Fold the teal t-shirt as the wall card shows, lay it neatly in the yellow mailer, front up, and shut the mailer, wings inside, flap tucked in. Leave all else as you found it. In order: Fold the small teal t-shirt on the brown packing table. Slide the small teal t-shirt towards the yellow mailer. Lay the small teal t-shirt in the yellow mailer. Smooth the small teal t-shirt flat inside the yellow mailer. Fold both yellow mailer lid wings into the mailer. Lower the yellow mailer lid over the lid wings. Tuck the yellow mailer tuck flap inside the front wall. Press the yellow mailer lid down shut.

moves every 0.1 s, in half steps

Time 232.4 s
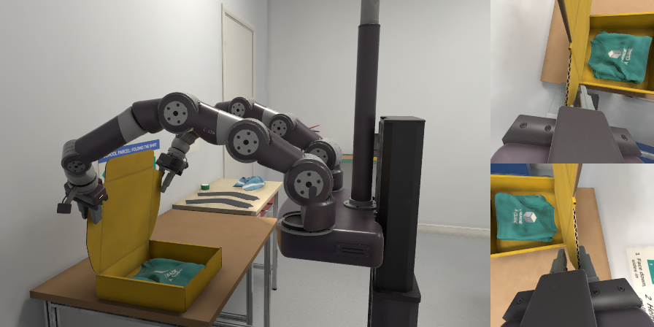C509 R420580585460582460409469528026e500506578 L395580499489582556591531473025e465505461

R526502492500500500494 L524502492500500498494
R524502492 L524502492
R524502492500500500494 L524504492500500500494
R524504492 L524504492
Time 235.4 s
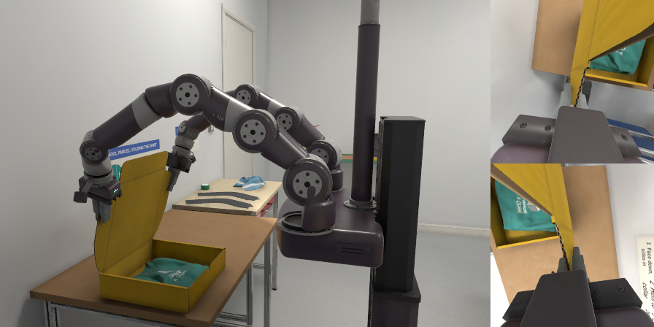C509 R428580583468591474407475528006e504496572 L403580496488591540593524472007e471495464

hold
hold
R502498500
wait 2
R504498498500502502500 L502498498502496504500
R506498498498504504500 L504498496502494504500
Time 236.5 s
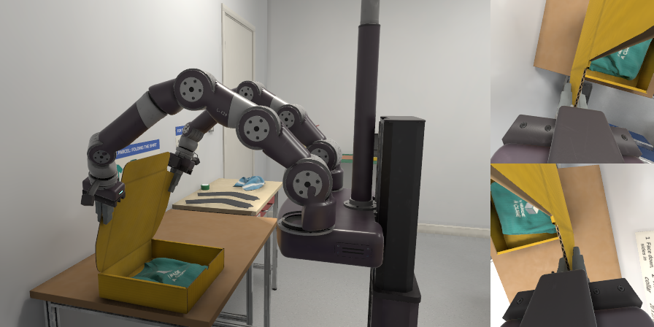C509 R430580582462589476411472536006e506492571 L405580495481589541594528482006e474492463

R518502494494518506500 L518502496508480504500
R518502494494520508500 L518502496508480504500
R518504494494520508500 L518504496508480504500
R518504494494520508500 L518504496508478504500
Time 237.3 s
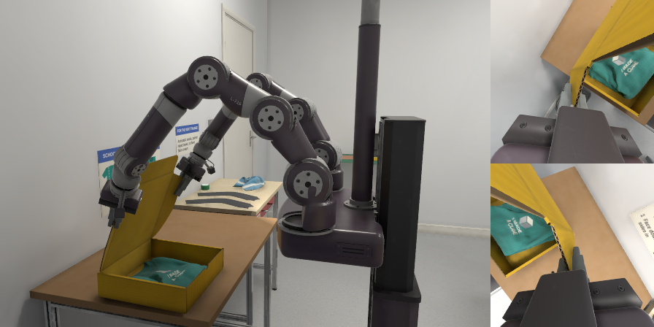C509 R436583579446582483429467563006e513487568 L411583494463582544593534514007e482486462

R514504492494522506500 L514506498508478500500
R514504492494520506500 L514504498508478502500
R512504494494520508500 L516504498508478502500
R512504494494522508500 L516504500508478500500
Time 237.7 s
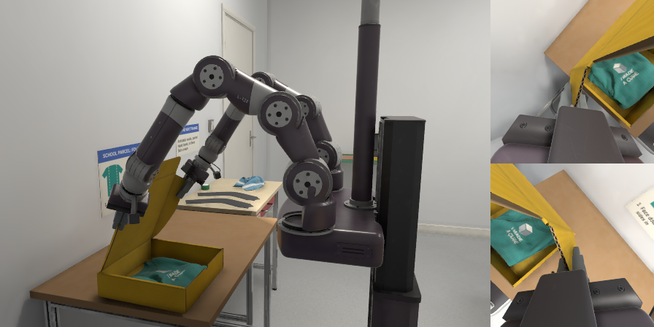C509 R439584578440579487441468574007e516486566 L414584494455578543589534531007e485486462

R512504492494522506500 L516506500510478500500
R512504492494520506500 L516506500510478500500
R512504494494522506500 L514504500508480500500
R510504494494522506500 L514504500508480500500
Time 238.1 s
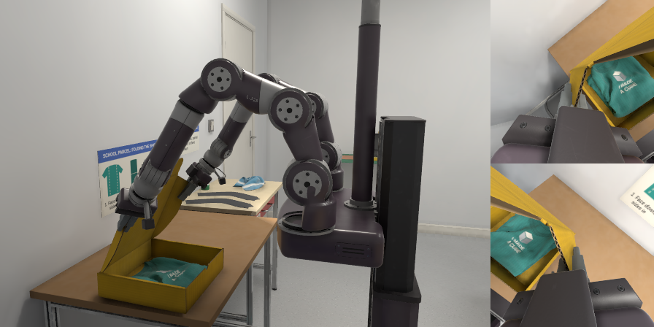C509 R441585576435575492455470584007e519488564 L416585494448575542583532546006e489487463

R508504494494522506500 L512504502510480500500
R506502494492522504500e508504486 L510502502510478498500
R506500494492522504500 L510500502510478498500
R504500494494522504500 L510502504510480498500
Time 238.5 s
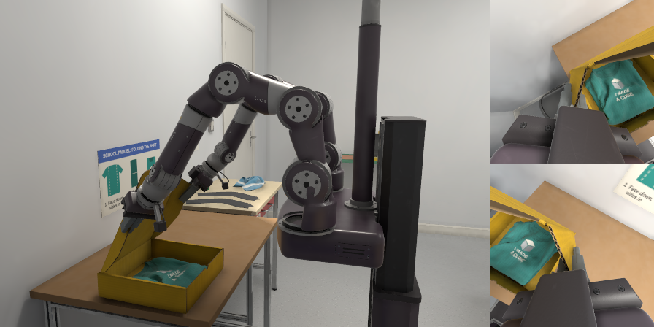C509 R442587575431573497469474592007e521489561 L418586495442572539575527561007e493489464

R506500494494522504500 L510500504510480498500
R506500494492522504500 L510500504510480498500
R504500494492522504500 L510502504510480498500
R504500494494520504500 L508502502510480498500
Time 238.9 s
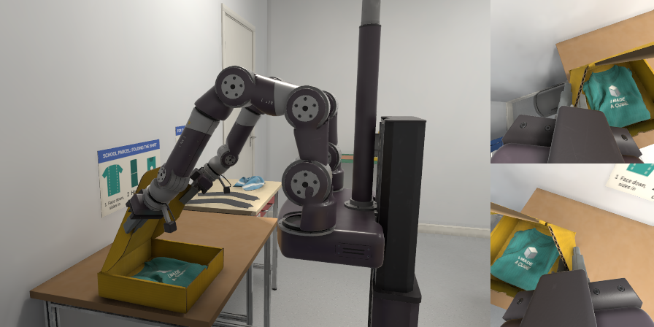C509 R443587573429570503484480597007e524491558 L420587496438570535565521573007e497491465

R504500494494520504500 L508502504510480498500
R504498494492522504500 L510500504510480498500
R504498494492522504500 L510500504510480500500
R504500494492522504500 L510502504510480500500
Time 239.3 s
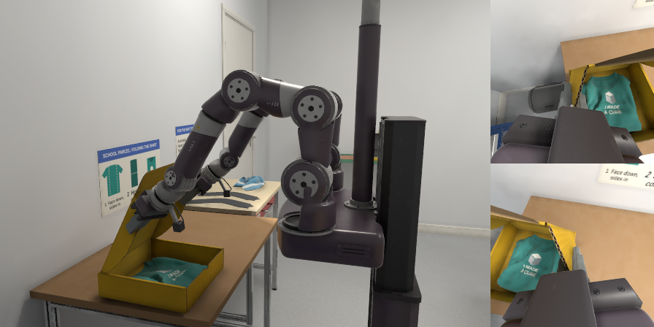C509 R444588571428569508499487599007e526493555 L421588497434568531554515583007e501493466

R504500494492522504500 L508502504512480500500e506504510
R504500496492522506500 L508502504512480500500e498498512
R502502496492522506500 L508502504512480500500e498500512
R502500496492522506500 L508502506512482500500e502502512
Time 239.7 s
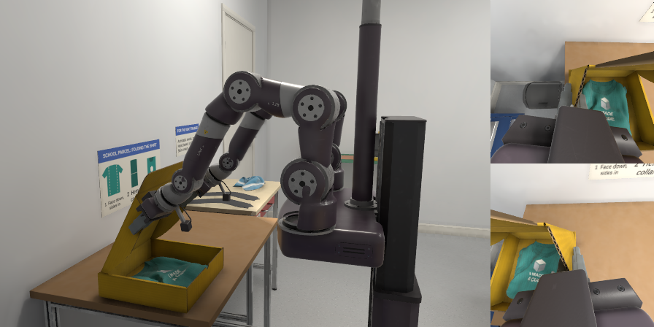C509 R444588569427567514514494599007e528495552 L423588498430567526541508591007e501493468

R504500494492522506500 L508502506512482500500e504504512
R504500496492522506500 L508500504512480502500e502504512
R504502494492522506500e494500494 L508500504512480502500e500502514
R504502496492522504500 L506500504512480500500
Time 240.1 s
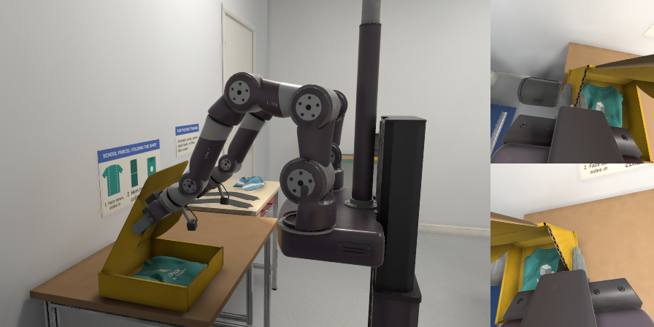C509 R444589568427565521528501596007e527495550 L424589500427565521528500596007e502494471

R504502496492520504500 L506502504512480500500
R504502496492518504500 L506500504512482502500
R504502498494518504500 L504500502510484502500
R504502500494516504500 L504498500508486502500
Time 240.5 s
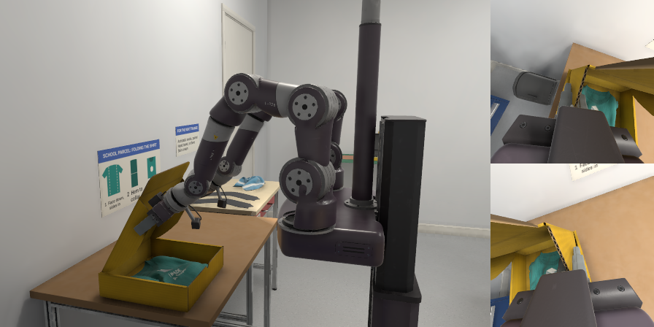C509 R444589566427564525539508592007e526496548 L425590501425564517516493598007e502494473

R504500500496512502500 L502498500508490502500
R504500502498510500500 L502498500506492502500
L500498498504494502500
hold
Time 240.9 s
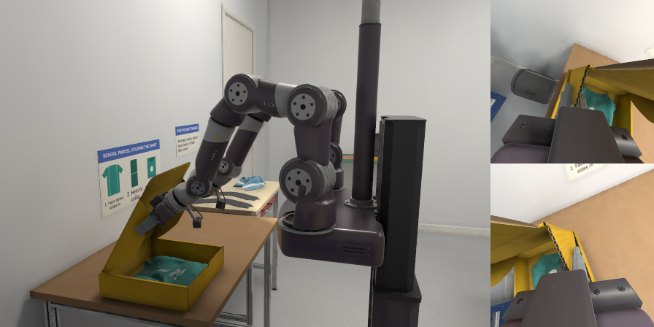C509 R444590566428563527543511590007e525496547 L425590501424564516512490599007e502494474

R504498504500504500500
hold
hold
R506502506500506502500 L502498494504496504500
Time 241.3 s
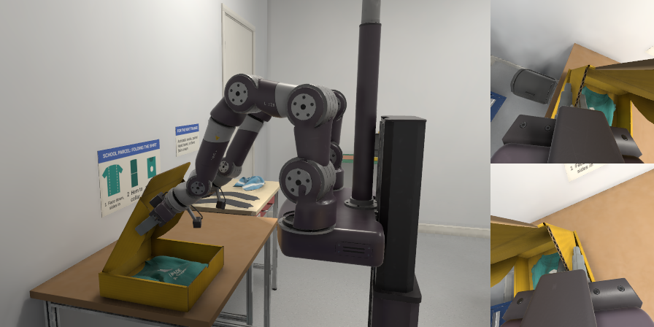C509 R444590566427563527543511590007e526496547 L425590501424563516512490599007e502494474

R508504506500508504500 L504500492504494506500
R510508506502508504500 L506502492504494508500
R514512504504508506500 L508506492506496510500
R516514504504508508500 L510510492506496512500
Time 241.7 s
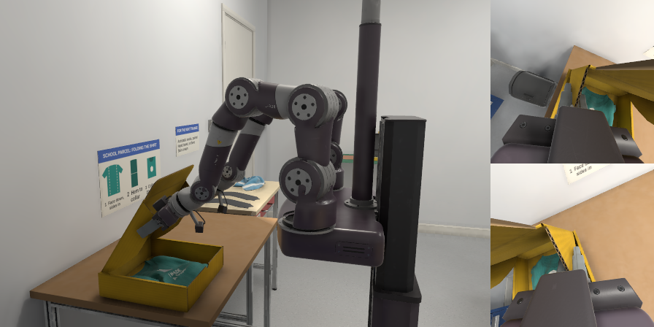C509 R446591565425559529544512589007e526498546 L427592501421559516512489599007e502496474

R518516504504506510500 L514512490506496514500
R518518504506506510500 L514514490506496514500
R518518504506508510504 L514514492506496514500
R516518502504508512500 L514514492506496514500
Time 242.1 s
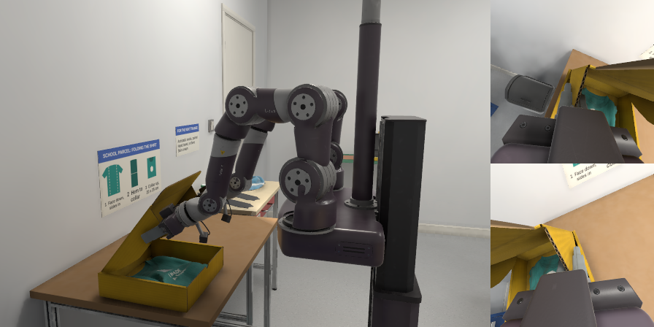C509 R449595564420551530543514589008e525502546 L430595500416551518513487598007e502501475

R516518502504506512500e480524492 L514514492506496514500
R516518502506506510504e474522492 L512516492506496514500
R514518502504506510500e476526492 L512518492506496512500e490530514
R514518502504506510500e478528492 L512516492506496512500e482530518
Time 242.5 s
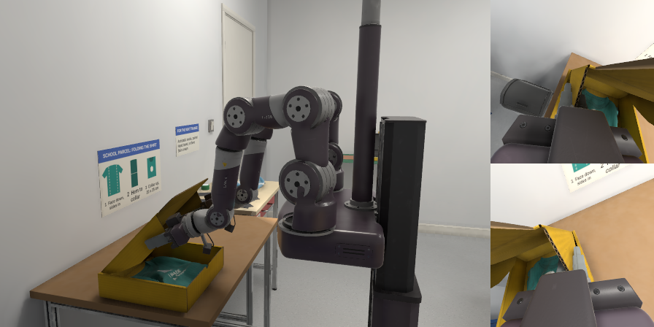C509 R451599564415543532541515590008e522508545 L432599499412543519514486598007e501507477

R514516502504506512500 L512516494506496514500
R514518502504506512500 L512518494506496514500
R514518500504506512500e476536490 L512518492506496514500e486538516
R512520500504506512500 L512518492506496514500
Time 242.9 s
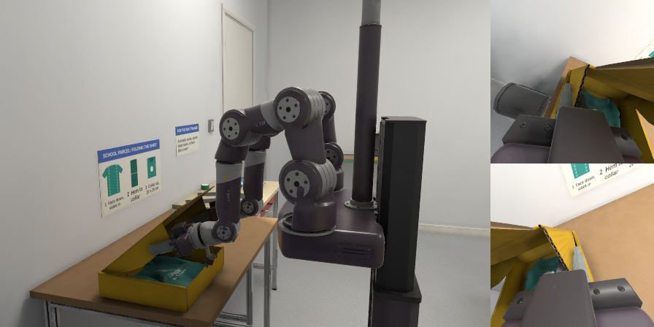C509 R454603563412534533540516590008e518515544 L435603498408533520516484597007e498515480

R512520500504506512500e486524492 L510518494506496512500e486540518
R512516502504506510500 L508516494504496512500
R510514502502506508500e476530492 L508512494504496510500
R508510502502506506500e472522492 L508508494504496508500e488526516
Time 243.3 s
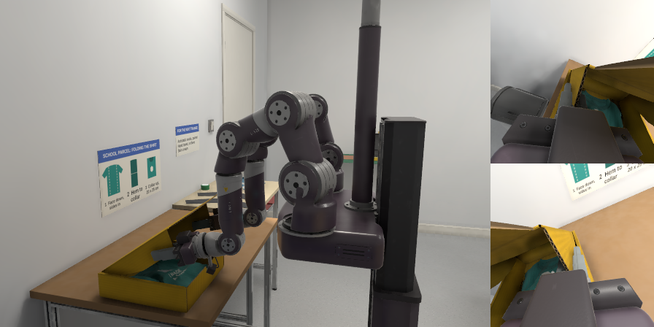C509 R455607563410526534539517590008e514522543 L436606498406526521517483597007e496522483

R506508502502506504500 L506506494504496506500
L502504496
hold
hold
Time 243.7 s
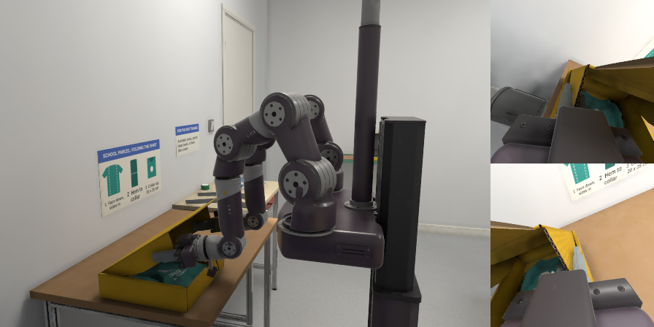C509 R456607562409525534539517591008e512524542 L436607498405525521517483597007e494524484

hold
L502498500500500500500
hold
hold
hold
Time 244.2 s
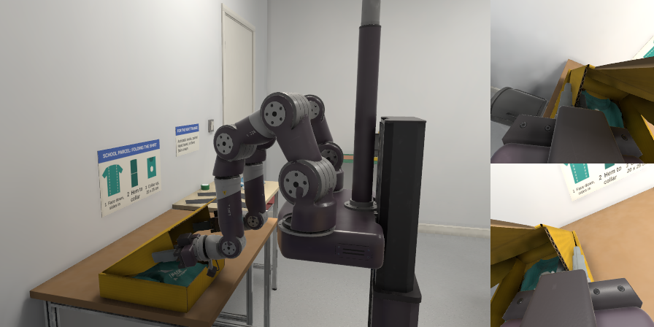C509 R456607562410525534539517590008e512524542 L436607498406525522518483597007e494524484

L502498498502498502507
hold
L502498498
R500496498500500502504
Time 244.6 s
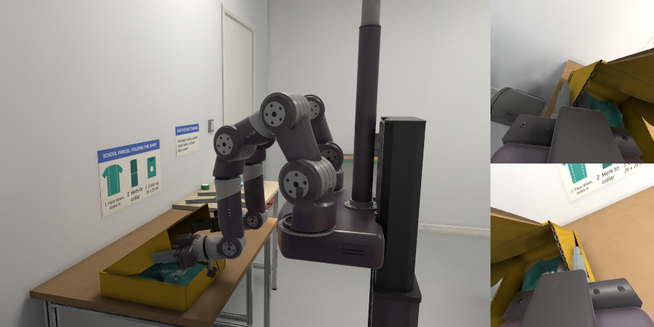C509 R456608563410526536541517590007e512524542 L436607498405524521517483597014e494524484

L502498500500498500514
hold
R502498500 L502498500502500500518
hold
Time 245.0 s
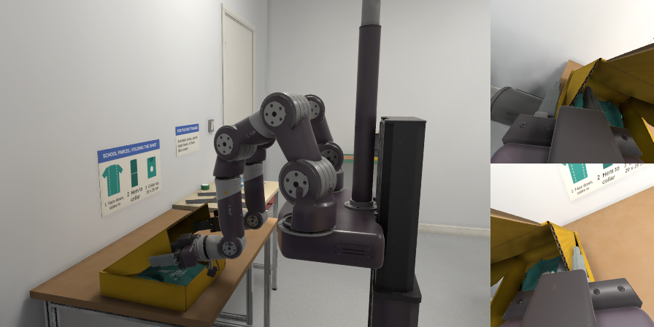C509 R456608563410526536541517590007e512524542 L436607498405524521517482597046e494524484

hold
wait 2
L502496498498502502504
L502494496496504506510
L502492496494506508500
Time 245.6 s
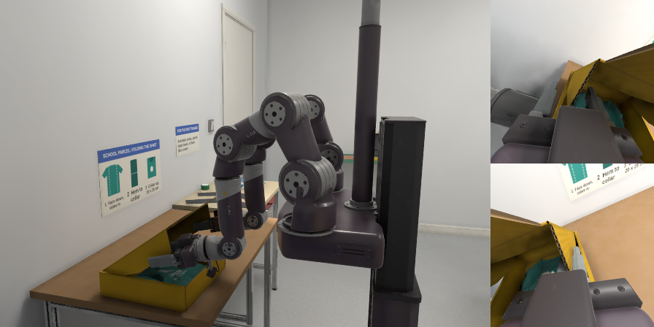C509 R456608563410526536540517590007e512524542 L436607498405523522519484597056e494525484

L502490498494510508509
L502488498492514510500
L502486498488516512512
L502486498486520514500
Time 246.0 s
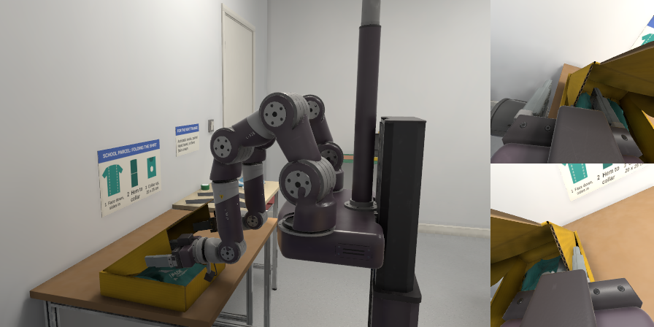C509 R456608563410526536540517590007e512524542 L436605497406518530529492595077e492525480

L502486498486522514513
L502486498484522516500
L504488498482524516504
L504490498482526516500
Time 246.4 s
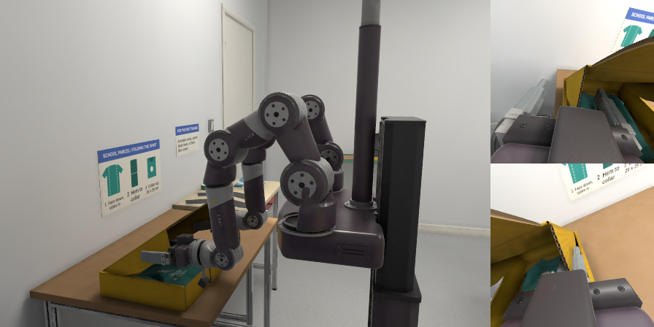C509 R456608563410526535540517590007e512524542 L437602497411513543545508589094e489526472

L502492500484526516500
L502494502484524518500
L504494502484524518500
L504494500484526516500
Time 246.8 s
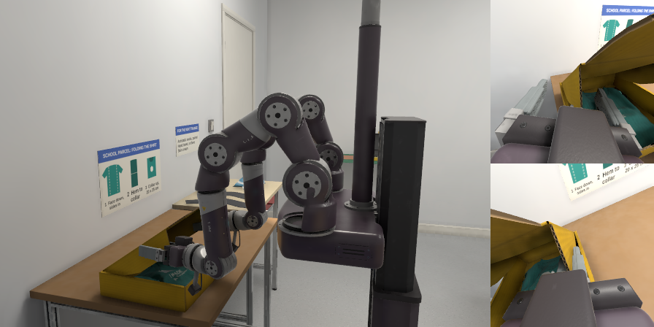C509 R456608563410526535540517590007e512524542 L437601498419508558558525577094e486528463

L504494500482526516500
L504496502482524516500
L504496502484524516500
L504498502484524516500
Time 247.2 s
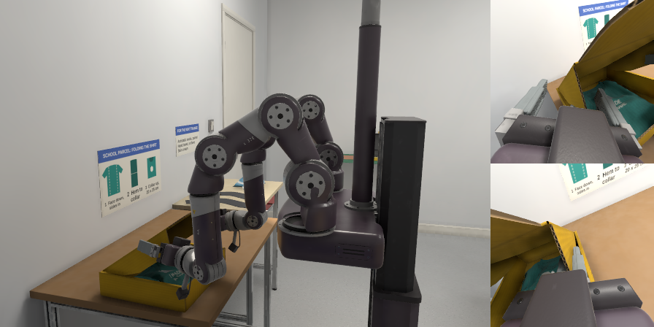C509 R456608563410526535540517590007e512524542 L437600498430507571567541561094e484528456

L504498502482524514500
L504498504482526514500
L504498504484526516500
L504500504484524516500
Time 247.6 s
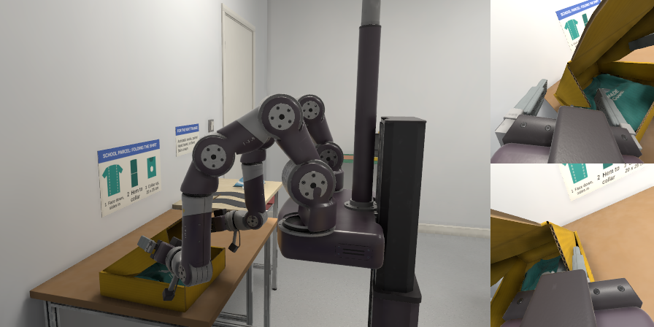C509 R456608563410526535540517590007e512524542 L438600499444510582572556542094e483527451

L504500504482524516500
L506500506482524516500
L506500508484524516500
L504500510484524516500
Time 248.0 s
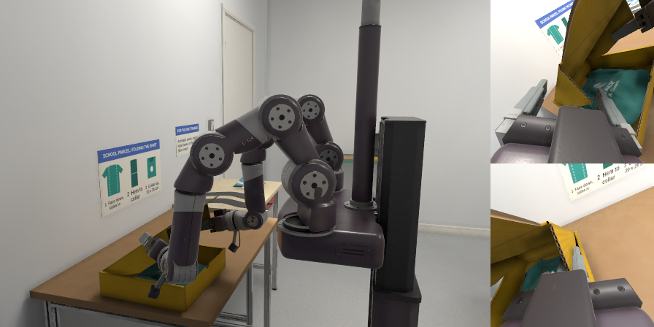C509 R456608563410526535540517590007e512524542 L439601500458515590570569521094e482526449

L504502510482524516500
L504502510482524514500
L504502510484522514500
L504500510486520514500
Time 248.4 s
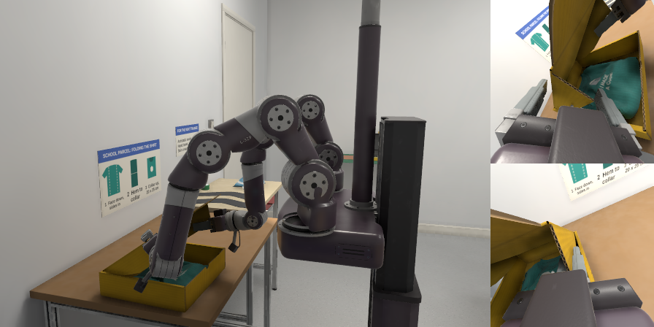C509 R456608563410526535540517590007e512524542 L439602502472523593563578500094e481524450

L504500508488518512500
L502500508490516510500
L504500506492512508500
L504500504494510506500
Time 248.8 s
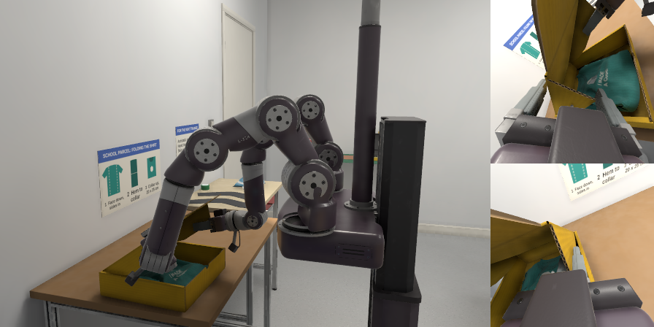C509 R456608563410526535540517590007e512524542 L439602504482528594556582486094e480524451

L502500504494508504500
hold
hold
hold
L504498500500500500496
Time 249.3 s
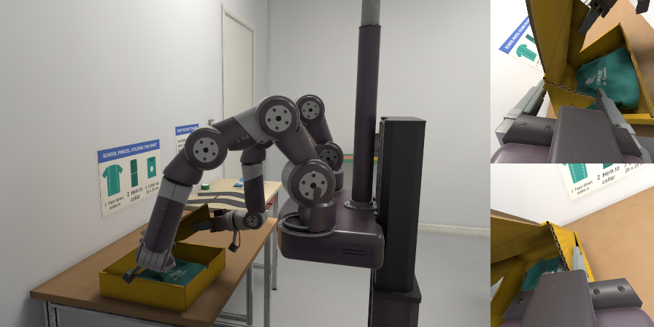C509 R456608563410526535540517590007e512524542 L439603504485530594554582482094e479523451

hold
hold
L502498500500500500496
hold
